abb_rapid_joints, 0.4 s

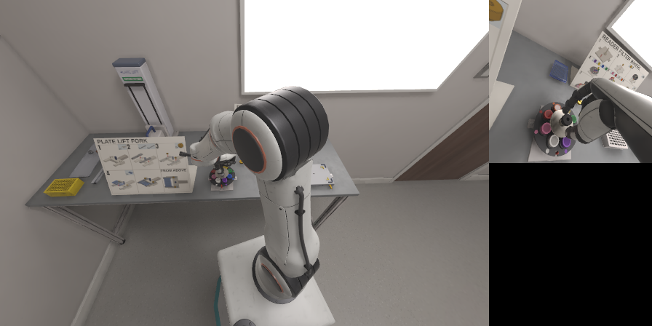R joints -21 12 127 -72 42 96, 567 81 91, 0 -1 -100, 80 -60 1, 11, tips 6 43 177, 37 88 179, 10 63 99, -14 59 88, -30 57 79. Torso joints 503. Base. Camera 15 133 767, 62 -20 -76, -31 -95 0
MoveAbsJ [-20.8,11.7,126.6,-71.9,42.0,95.9], vmax, fine, tool0;
g_MoveTo 11.4;
Set_thumb [6.4,42.9,177.4];
Set_index [36.6,87.7,178.6];
Set_middle [9.7,63.5,98.6];
Set_ring [-13.6,58.9,87.8];
Set_little [-30.1,57.0,79.4];
Set_torso [503.3];
Set_base [0.0,0.0,0.0];

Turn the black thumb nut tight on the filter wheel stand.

MoveAbsJ [-20.7,11.8,126.6,-72.0,42.0,95.9], vmax, fine, tool0;
g_MoveTo 0.0;
Set_thumb [10.1,59.1,176.5];
Set_index [35.3,72.1,176.5];
Set_middle [9.7,63.4,97.8];
Set_ring [-13.6,58.9,87.7];
Set_little [-29.6,57.0,79.6];
Set_base [0.0,-0.1,0.0];
